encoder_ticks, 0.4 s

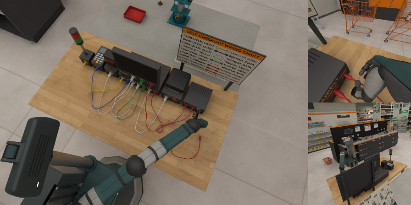R joints -61 60 49 40 74, 414 700 907, -37 51 -77, 91 5 -41, 9, tips 17 30 106, 18 65 108, 7 44 74. Torso joints 570. Base. Camera 299 280 2088, -14 32 -94, 91 41 0
1359,2735,2604,2506,2890,9,17,30,106,18,65,108,7,44,74,570,0,0,2048

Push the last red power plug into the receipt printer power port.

1387,2610,2811,2383,2865,13,17,27,106,18,67,108,7,44,75,570,0,0,2048
